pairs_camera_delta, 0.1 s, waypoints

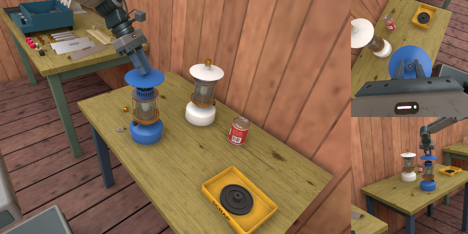R -100 -159 765, 45 82 37, -41 55 -73, 26. Base. Camera 661, 5 -77 -63

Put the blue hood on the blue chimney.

position x=+0 y=+7 z=+5 grip=-6 | base forward=+1 left=+0 turn_left=+0.0
